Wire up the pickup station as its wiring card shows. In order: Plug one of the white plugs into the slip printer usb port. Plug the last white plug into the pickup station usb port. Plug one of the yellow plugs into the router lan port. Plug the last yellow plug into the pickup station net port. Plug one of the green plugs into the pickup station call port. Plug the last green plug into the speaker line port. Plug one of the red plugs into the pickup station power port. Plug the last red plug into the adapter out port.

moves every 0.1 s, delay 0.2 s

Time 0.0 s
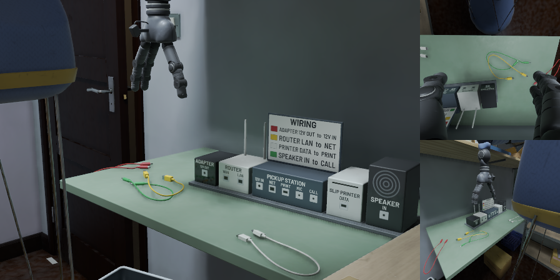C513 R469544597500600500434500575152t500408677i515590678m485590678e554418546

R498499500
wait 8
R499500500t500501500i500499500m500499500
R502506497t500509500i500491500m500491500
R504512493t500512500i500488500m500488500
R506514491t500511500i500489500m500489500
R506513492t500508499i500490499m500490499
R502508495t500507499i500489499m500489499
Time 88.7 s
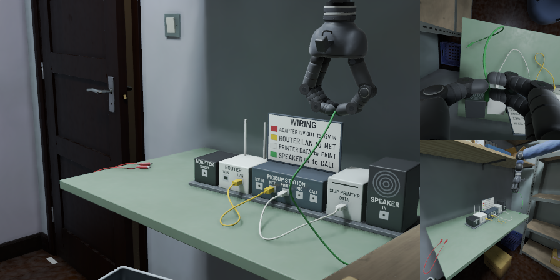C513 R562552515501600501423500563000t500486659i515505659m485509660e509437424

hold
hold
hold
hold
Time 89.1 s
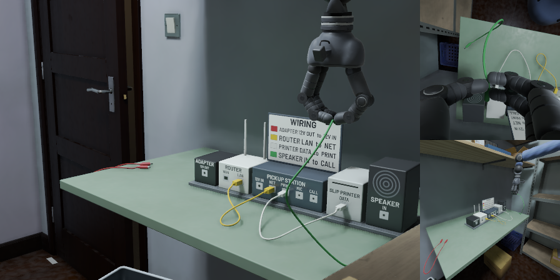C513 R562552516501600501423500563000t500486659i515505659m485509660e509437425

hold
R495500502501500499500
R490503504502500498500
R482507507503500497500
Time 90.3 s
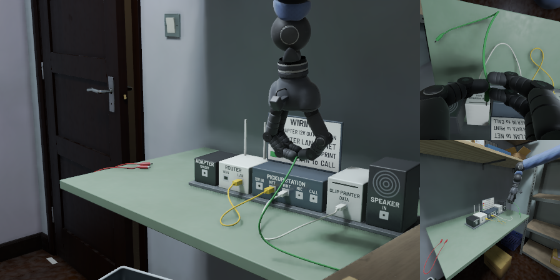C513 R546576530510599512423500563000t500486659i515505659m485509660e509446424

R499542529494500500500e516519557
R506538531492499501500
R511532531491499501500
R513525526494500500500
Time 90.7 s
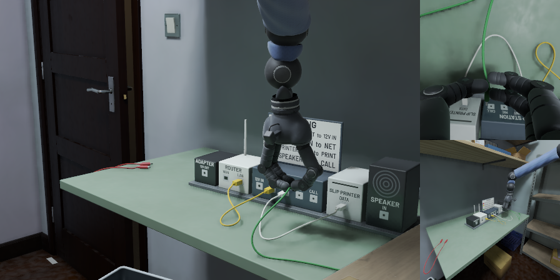C513 R547598544509600503422505563000t500486659i515505659m485509660e517456451

R512520520497500499500
R509512512
R505505508
R502501503
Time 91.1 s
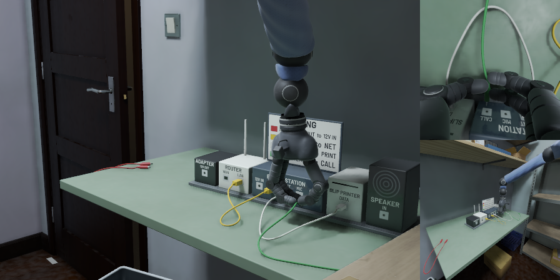C513 R552608553508600497422509562000t500486659i515505659m485509660e519462468

hold
hold
R498498501
hold
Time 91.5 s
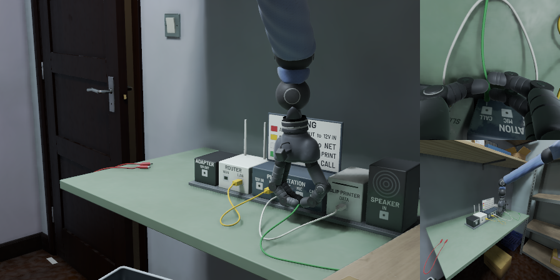C513 R553609554509600497422509562000t500486659i515505659m485509660e519463470

R500498503499500501500
R502497505497500502500
R503497506496501502500
R502497505497501502500
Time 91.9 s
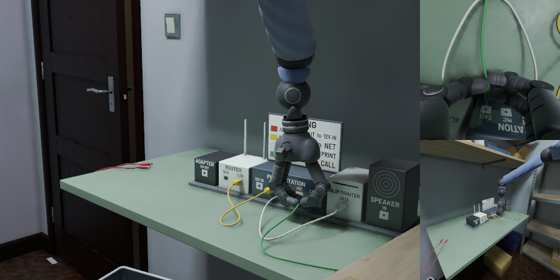C513 R554609555507600495422509562000t500486659i515505659m485509660e519463473

hold
R499498500499500501500
hold
hold
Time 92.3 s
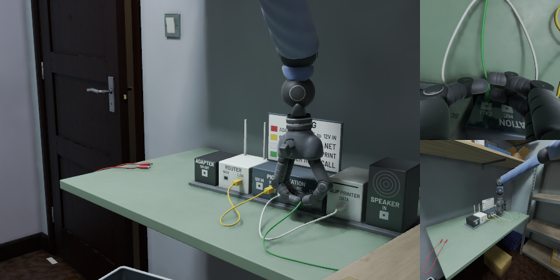C513 R555609556505600492422509562000t500486659i515505659m485509660e519463476

R499500501502500497500
R500501502504500496500e500500493
R501500502
R501498503501500499500
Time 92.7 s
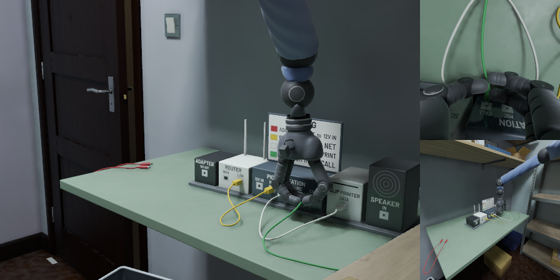C513 R555609556507600495422509563000t500486659i515505659m485509660e519463475

R501499504501499499500
R503498505
R503498505501499500500
R503498505
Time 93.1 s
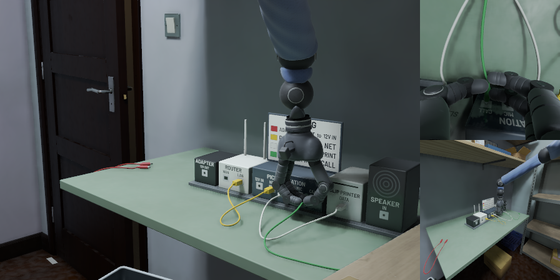C513 R556609558509600496422509562000t500486659i515505659m485509660e519463475

R504498505500499499500
R504498507
R504497507501499499500
hold
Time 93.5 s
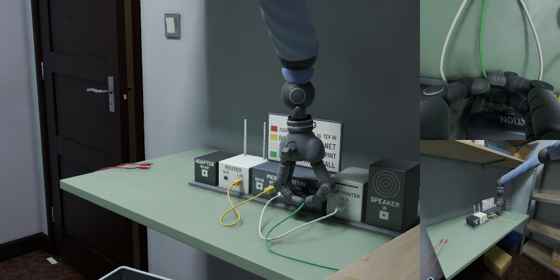C513 R557610558509600496421509561000t500486659i515504659m485509660e519463476

hold
hold
R504498507500499500500
R506498508499498500500
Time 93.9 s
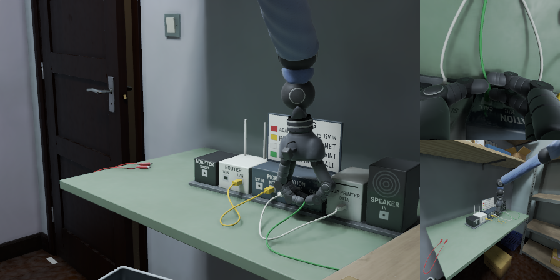C513 R557610558509600497421509561000t500486659i515504659m485509660e519463476

hold
hold
R506498510500501500500
R506498511501502500500
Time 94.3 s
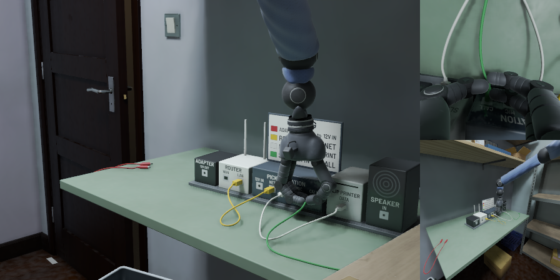C513 R557610558509600496420510559000t500487658i515504659m485510660e519463477

hold
hold
R503498508500500499500
hold
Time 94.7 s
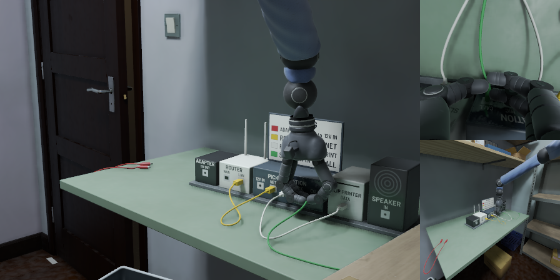C513 R558610559509600496421509561000t500486658i515504659m485509660e519464478

hold
hold
hold
hold
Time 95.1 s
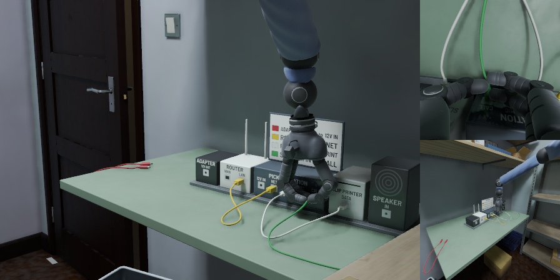C513 R559609561509599496421510561000t500486658i515504659m485509660e519464479

hold
hold
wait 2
R500498502
R501498503
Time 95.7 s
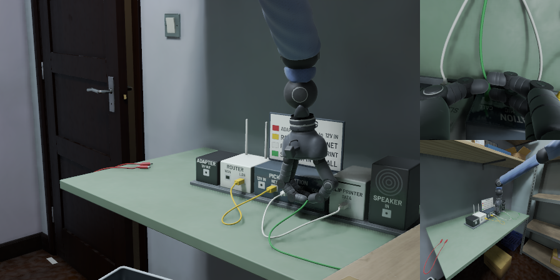C513 R559609561509599496421510561000t500486659i515504659m485509660e519463479

R501499504
R501499504
R501498504
hold
